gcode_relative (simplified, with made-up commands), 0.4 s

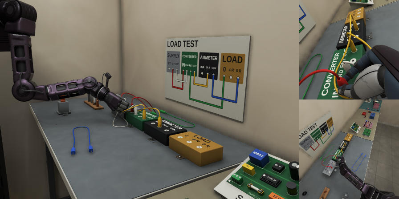R 221 -575 74, 62 -61 -49, -75 -64 -14, 1, tips 12 29 105, 14 48 106, 6 38 53, -9 36 47, -18 35 43. Base. Camera -749 -1009 337, 92 33 -21, 34 -94 0

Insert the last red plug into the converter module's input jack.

G91 G1 X0.2 Y0.0 Z5.9 A2.7 B2.8 C0.1 S0.0
M100 (thumb) -2.4 -24.9 7.5
M100 (index) -5.5 25.6 8.3
M100 (middle) -0.9 -0.6 5.4
M100 (ring) 0.1 -1.7 4.7
M100 (little) 0.8 -1.8 5.3
